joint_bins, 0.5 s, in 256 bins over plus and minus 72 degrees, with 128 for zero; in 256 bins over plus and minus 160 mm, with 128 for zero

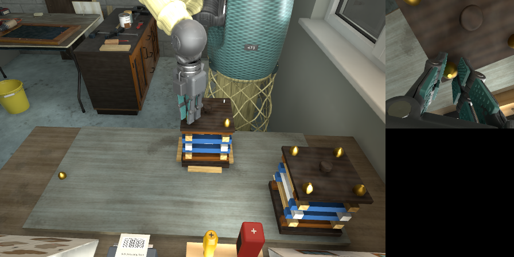R joints 140 36 34 110 -56 -61 -98, 692 -220 1063, 0 1 -100, 59 80 0, 20. Torso joints 642. Base. Camera 1261 -151 1514, -74 -8 -67, -11 99 0

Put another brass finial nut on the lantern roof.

127 128 128 127 128 129 127 1 128 128 128 128
